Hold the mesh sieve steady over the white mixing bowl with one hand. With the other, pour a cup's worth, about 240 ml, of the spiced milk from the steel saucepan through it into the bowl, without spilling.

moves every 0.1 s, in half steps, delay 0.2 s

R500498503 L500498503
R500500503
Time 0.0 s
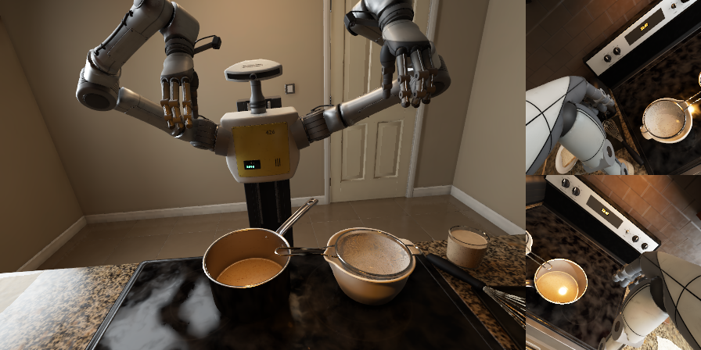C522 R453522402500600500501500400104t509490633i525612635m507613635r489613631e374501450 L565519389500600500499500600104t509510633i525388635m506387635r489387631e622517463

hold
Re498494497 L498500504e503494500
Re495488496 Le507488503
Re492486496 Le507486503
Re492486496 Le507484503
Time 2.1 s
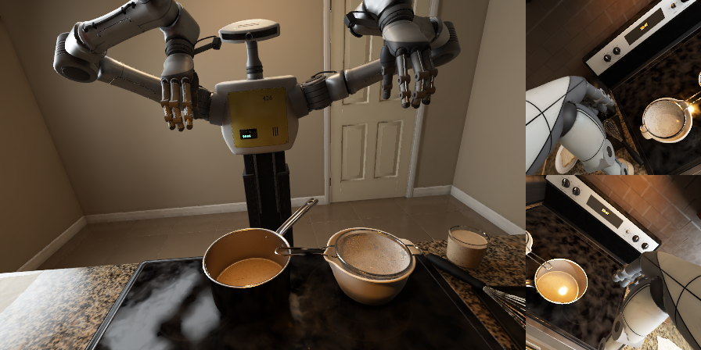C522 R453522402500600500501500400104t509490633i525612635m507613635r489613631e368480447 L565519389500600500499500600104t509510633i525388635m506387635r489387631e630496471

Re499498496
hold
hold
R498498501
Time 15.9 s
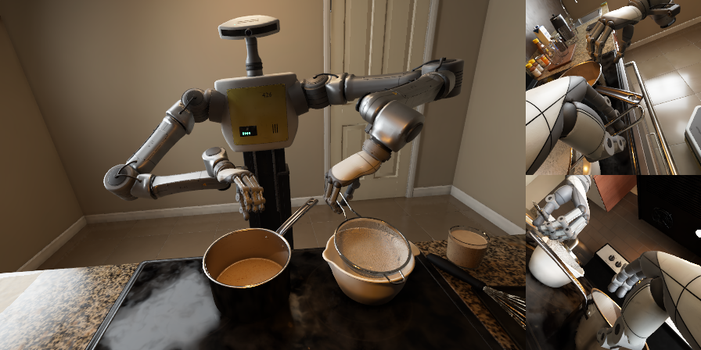C522 R482583395524574437548434442057t513514634i525587636m506588635r489589631e372578449 L540583396496598519598500521007t516463634i525439635m506442635r489436631e626519453

L547510501494538499500t499496499
L548510498494538499500t499496499
R501500502 L545508495496538501500t499496499
R511500502 L543510491496536501500t499496499
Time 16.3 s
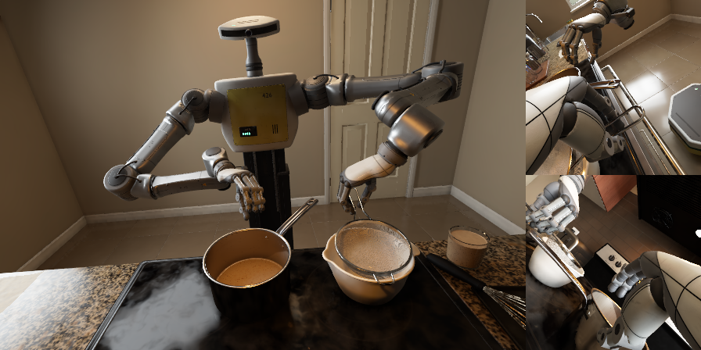C522 R482583395524574437548434442057t513514634i525587636m506588635r489589631e372578449 L550586397501599515600500493007t516463634i525439635m506442635r489436631e626520453

R524502500 L539510489494534499500t499496499
R545504498e546512475 L531512492493528500500t499496499
R562504498e563516468 L521514495494518502500t499496499
R575504498e575522464 L510516500494508502500t499496499
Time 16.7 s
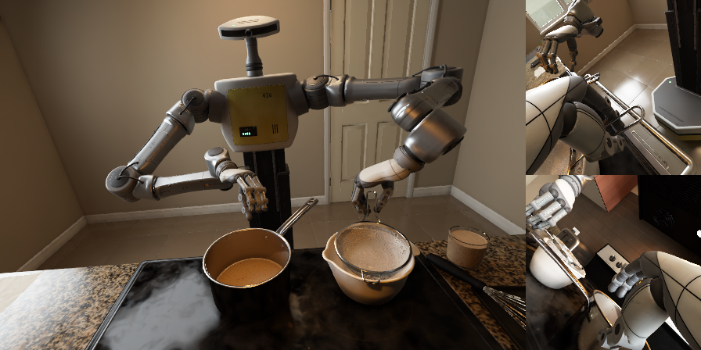C522 R485584394524574437548434441057t513514634i525587636m506588635r489589631e374579448 L560588394503599510594500467007t516463634i525439635m506442635r489436631e625523451

R574506497e574522467 L502514503493504500500t499496499
R560504499e560514474 L500508503493502500500t499496499
R542502500 L498504504496500501500t499496499
R521500502 Lt499496499
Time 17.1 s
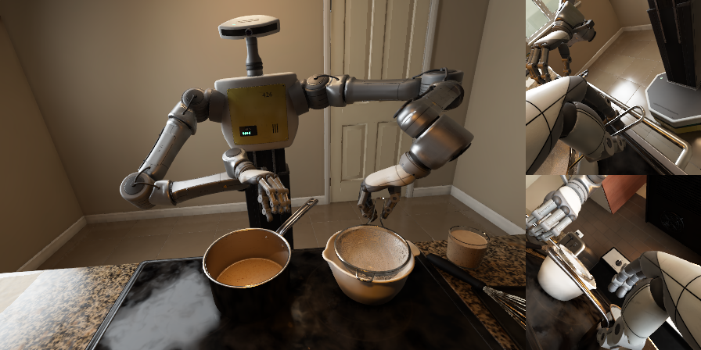C522 R500585393524574437548434441057t513514634i525587636m506588635r489589631e390583441 L563592393502600505591500459007t516463634i525439635m506442635r489436631e625525451

L497498502t499496499
Lt499496499
Lt499496499
Lt499496499
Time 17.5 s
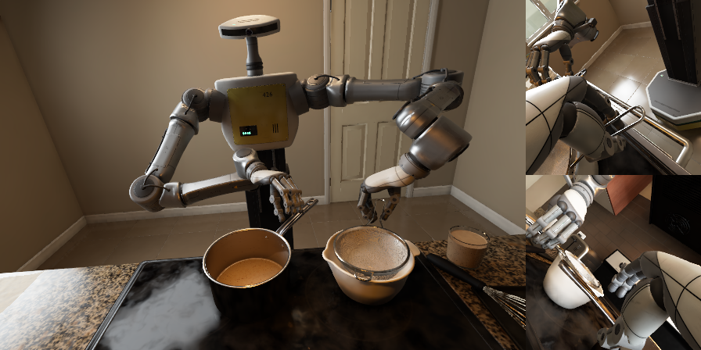C522 R506586393524574437548435441057t513514634i525587636m506588635r489589631e396585439 L563592393502600503591500459007t516463634i525439635m506442635r489436631e625525452

Lt499496499
L497498502t499496499
R496498501 L495498503t499496499
Lt499496499
L497498502t499496499
